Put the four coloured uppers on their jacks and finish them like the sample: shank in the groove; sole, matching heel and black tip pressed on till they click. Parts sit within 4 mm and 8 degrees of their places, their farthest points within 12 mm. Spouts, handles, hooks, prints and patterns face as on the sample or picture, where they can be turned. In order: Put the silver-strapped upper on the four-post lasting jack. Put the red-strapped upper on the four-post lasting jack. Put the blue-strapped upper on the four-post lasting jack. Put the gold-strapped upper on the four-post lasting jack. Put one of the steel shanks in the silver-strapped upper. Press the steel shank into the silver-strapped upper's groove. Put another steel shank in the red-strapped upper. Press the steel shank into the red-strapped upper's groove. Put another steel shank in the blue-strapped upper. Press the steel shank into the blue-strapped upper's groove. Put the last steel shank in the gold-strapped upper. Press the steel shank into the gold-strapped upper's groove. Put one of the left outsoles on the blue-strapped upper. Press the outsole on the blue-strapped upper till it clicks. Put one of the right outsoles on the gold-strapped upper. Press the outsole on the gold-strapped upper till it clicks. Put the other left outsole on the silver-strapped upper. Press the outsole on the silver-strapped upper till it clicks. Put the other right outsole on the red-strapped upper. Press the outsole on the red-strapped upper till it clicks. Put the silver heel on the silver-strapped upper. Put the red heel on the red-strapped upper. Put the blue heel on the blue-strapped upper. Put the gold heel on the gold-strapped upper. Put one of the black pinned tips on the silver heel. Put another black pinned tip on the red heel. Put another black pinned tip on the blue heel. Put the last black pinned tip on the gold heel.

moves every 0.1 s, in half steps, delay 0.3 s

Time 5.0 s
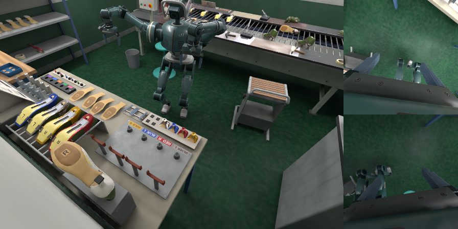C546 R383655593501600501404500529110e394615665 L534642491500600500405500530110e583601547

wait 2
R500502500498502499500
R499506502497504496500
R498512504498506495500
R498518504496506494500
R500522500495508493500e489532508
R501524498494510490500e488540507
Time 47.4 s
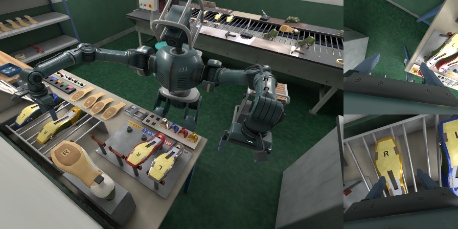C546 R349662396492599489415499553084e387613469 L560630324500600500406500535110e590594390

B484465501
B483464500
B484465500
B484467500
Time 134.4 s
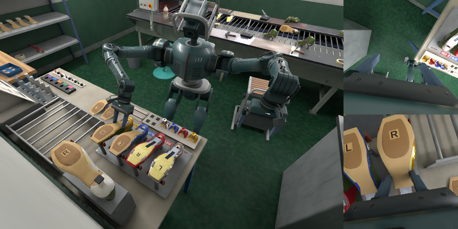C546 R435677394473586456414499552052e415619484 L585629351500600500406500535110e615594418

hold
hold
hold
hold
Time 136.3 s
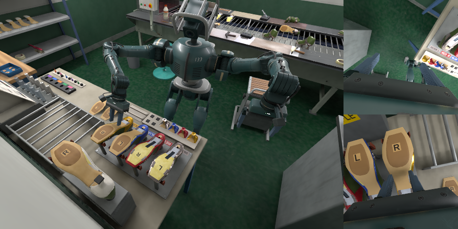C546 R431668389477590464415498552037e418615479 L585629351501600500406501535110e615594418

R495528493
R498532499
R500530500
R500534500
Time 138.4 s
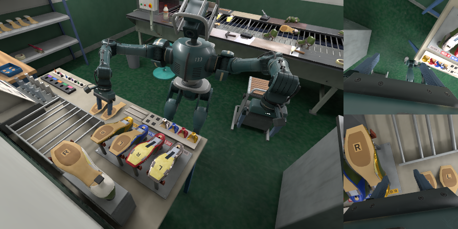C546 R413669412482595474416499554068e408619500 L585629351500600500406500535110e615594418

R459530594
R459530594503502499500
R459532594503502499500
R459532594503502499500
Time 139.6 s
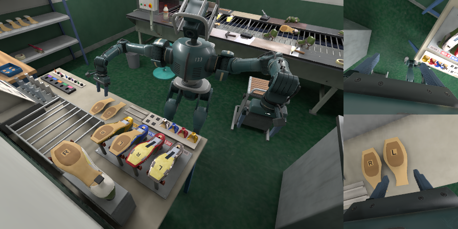C546 R387689474484596478419500558068e416643558 L585629351500600500406500535110e615594418

R476518555
R488510530
R495504511
R500500500
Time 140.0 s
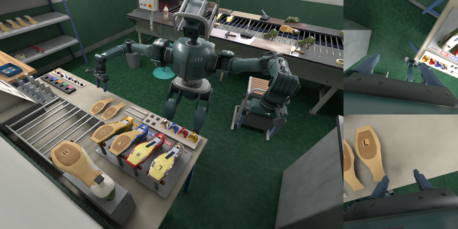C546 R378695493484597479420500560068e425648569 L585629351500600500406500535110e615594418

hold
hold
hold
hold
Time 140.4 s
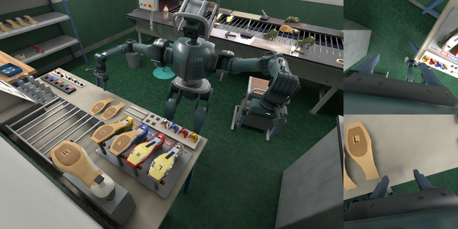C546 R377696497484597479420500560068e427648571 L585629351500600500406500535110e615594418

R501500498
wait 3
B502502500
B506508500
B511516500
R501498498 B515523501
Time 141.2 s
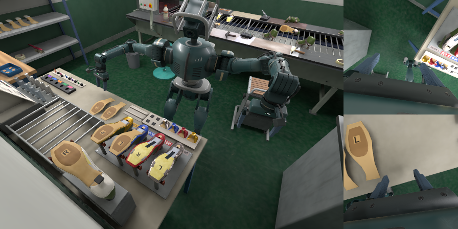C546 R377696496484597479420500560068e427648571 L585629351500600500406501535110e615594418

B518528501
B520531500
B520530500
B518526501
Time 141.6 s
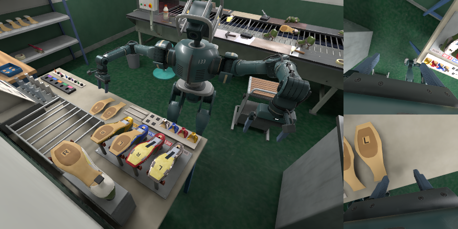C546 R382696489484597479420500560068e431648565 L591629344501600500406501535110e619594412

B514520501
B508513500
hold
hold
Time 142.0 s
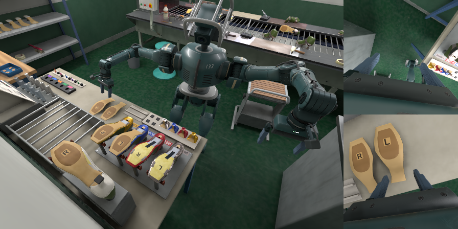C546 R391696476484597479420500559068e440648552 L600630331500600500406500535110e628594400

hold
hold
hold
hold
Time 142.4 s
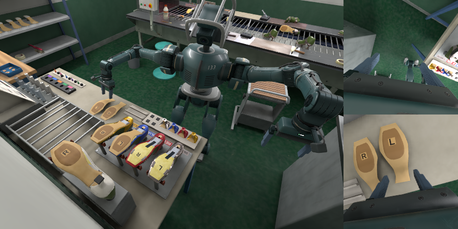C546 R393696475484597479420500560068e442648549 L601629330500600500406500535110e631594397

R500504500
R501518498
R501532498
R500536500
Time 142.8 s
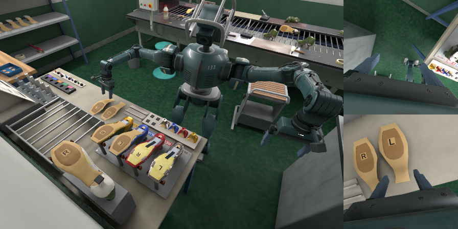C546 R393696475484597479420500560068e442648549 L601629330500600500406501535110e631594397

R500532500
R501528498
R501524498
R500514500
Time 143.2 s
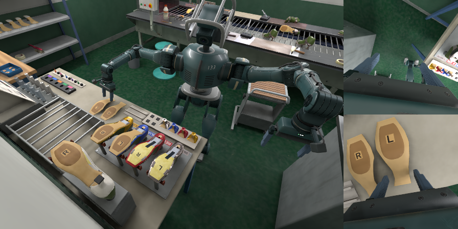C546 R393703475484597479420500559068e442648549 L601629330500600500406501535110e631594397

hold
hold
hold
hold
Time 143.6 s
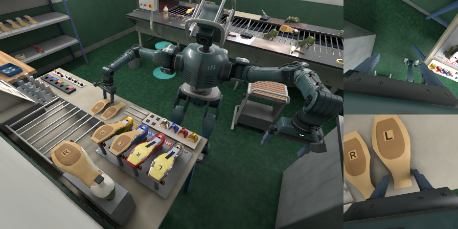C546 R393707474484597479420500559068e442648549 L601629330500600500406500535110e631594397

R499500502
hold
hold
hold
R500500500500500500473
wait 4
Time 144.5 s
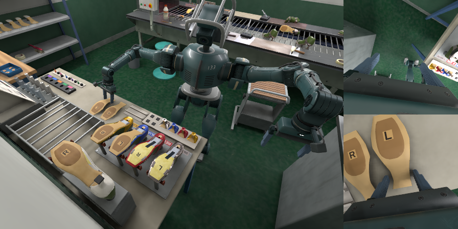C546 R393707475484597479420500559060e442648549 L601629330500600500406500535110e631594397

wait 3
R500470500e502506501
R500440500e502504501
R500414500e497500496
R504402497e491494491
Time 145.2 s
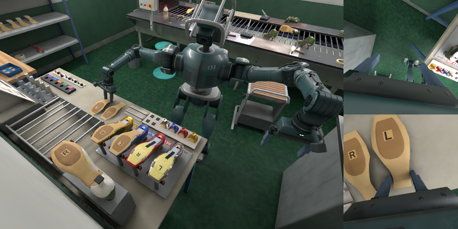C546 R393707475484597479420500559052e442648549 L601629330500600500406500535110e631594397

R512398488e487492489
R522402477499500502500e482490482
R536416457497498501500e476488475
R550434442497498501500e470482466
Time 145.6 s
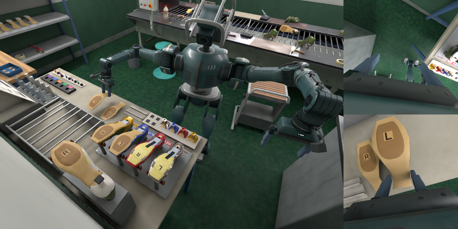C546 R393690474484597479420500560052e441648549 L601629330500600500406501535110e631594397

R563458430496498503500e471482464
R570480425496498503500e472482462
R571490421495498502500e472478462
R572496419495498502500e469474449
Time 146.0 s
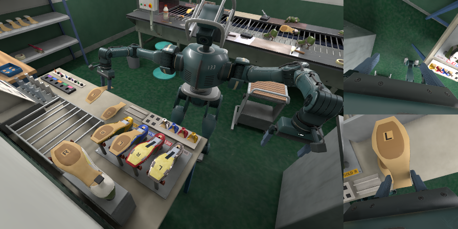C546 R400671466483596478419500559052e436645543 L601629330501600500406501535110e631594397

R574496420495498502500
R573496422495498502500
R573498422495498502500
R571496421495498502500
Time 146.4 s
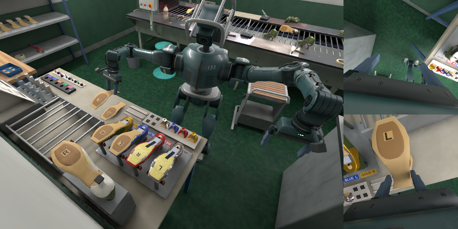C546 R416668449481595475419499558052e430640534 L601630330501600500406501535110e631594397

R571496421495498502500
R571496421495498502500
R571496421495498502500e492460401
R571496421495498502500e500458398
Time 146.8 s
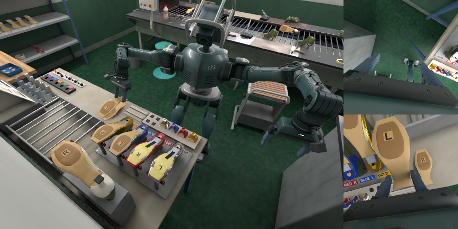C546 R432667432480594472418499557052e423633518 L601629330501600500406501535110e631594397

R571494421495498502500
R574496420496496503500
R574496420495498502500
R573494422495498502500
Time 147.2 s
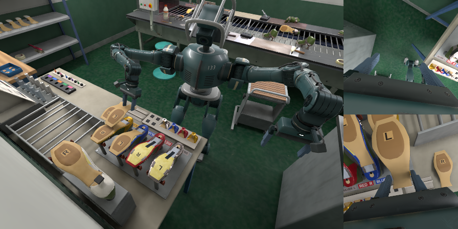C546 R447667414478592468417499556052e421624496 L601629330501600500406501535110e631594397

R571496423495498502500e542474405
R571496421494498504500
R573494422494498504500
R573494422495498502500
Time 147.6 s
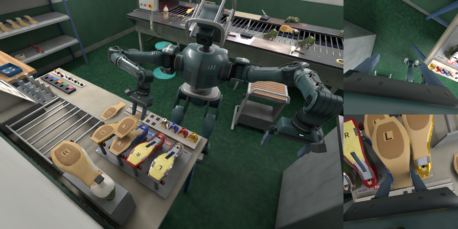C546 R463666397477591466417499555052e426619472 L601630330501600500406501535110e631594397

R571496421495498502500
R571498421496496503500
R573496422496496503500e575492432
R573496422495498502500e582492435
